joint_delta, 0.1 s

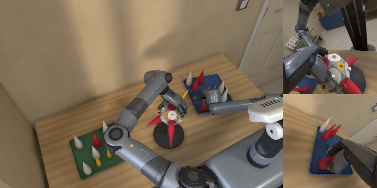R joints 33 63 -64 113 21 -81 106, 542 -269 73, -1 0 -100, 77 -64 -1, 19, tips 16 29 123, 25 64 125, 6 66 124, -13 40 61. L joints 78 47 -68 96 124 -81 -73, 483 15 248, -1 1 -100, 71 70 0, 96, tips 15 19 119, 29 -103 124, 6 -105 125, -17 -100 122. Torso joints 738. Base. Camera -67 445 1253, 56 -27 -78, -47 -88 -3

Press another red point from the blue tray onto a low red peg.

R508520523534526475488486t502518494i499489497m500492497r500501497 L500503499505497504502496t500480504i500525504m501520501r500503501 B500500500
